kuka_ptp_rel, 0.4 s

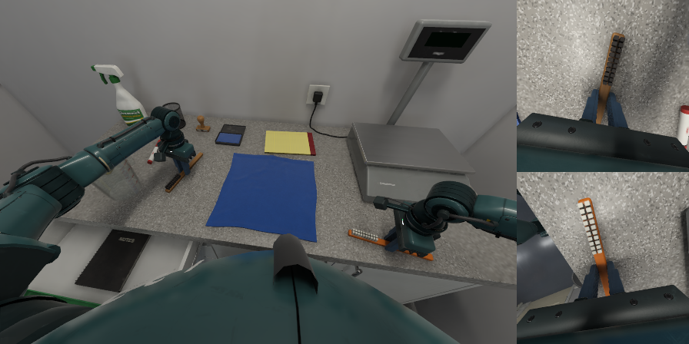R joints 80 73 -108 120 -108 68 -27, 348 -316 167, 1 -1 -100, 98 -20 1, 17. L joints 55 43 -56 70 64 -92 6, 527 346 166, -6 2 -100, 24 97 1, 17. Torso joints 503. Base. Head 8 48. Camera 107 11 669, 66 9 -74, 14 -99 0

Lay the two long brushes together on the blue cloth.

R: GRIP(0.2)
L: PTP_REL {A1 2.92, A2 1.61, A3 -0.29, A4 3.76, A5 2.64, A6 -3.50, A7 3.21}
L: GRIP(0.1)
